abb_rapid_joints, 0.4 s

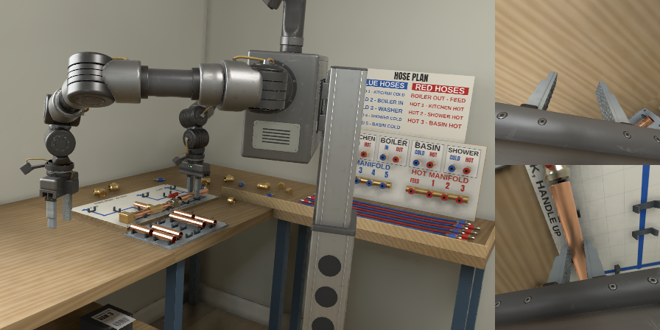R joints 84 50 -118 112 -61 -15 -102, 417 -348 28, 0 0 -100, 94 -33 0, 21. L joints 92 29 -115 81 -66 5 -36, 580 278 92, 0 0 -100, 2 -100 0, 60. Torso joints 779. Base. Camera -145 1444 542, 20 -96 -20, -97 -21 7
T_ROB_R: MoveAbsJ [83.9,49.9,-118.1,112.1,-60.6,-15.4,-101.5], vmax, fine, tool0;
T_ROB_R: g_MoveTo 20.6;
T_ROB_L: MoveAbsJ [91.5,29.2,-115.1,81.3,-66.0,4.8,-35.9], vmax, fine, tool0;
T_ROB_L: g_MoveTo 60.2;
Set_torso [779.2];
Set_base [0.0,0.0,0.0];

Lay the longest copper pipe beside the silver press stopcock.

T_ROB_R: MoveAbsJ [82.6,48.7,-118.0,111.0,-59.8,-16.2,-101.4], vmax, fine, tool0;
T_ROB_R: g_MoveTo 0.3;
